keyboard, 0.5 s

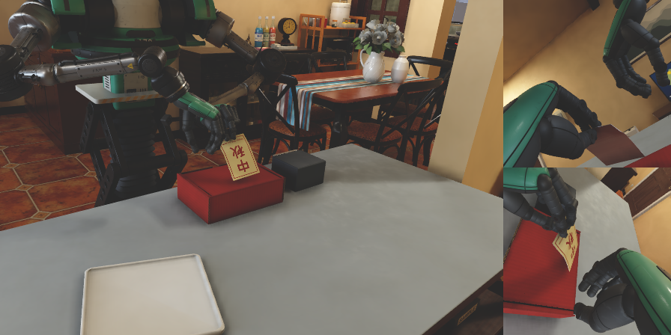R -96 324 893, 3 100 -6, 96 -1 29, 15, tips 15 32 124, 21 62 125, 4 62 125, -12 63 122, -27 65 109. L -39 330 997, 51 48 -71, -29 88 38, 0, tips 14 -41 123, 26 -48 124, 8 -52 124, -10 -43 56, -22 -42 51. Base. Camera 503, 2 38 92, 100 -6 0

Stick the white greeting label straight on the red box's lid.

L> thumb 0 -1 0 index 1 -3 2 middle -1 2 -1
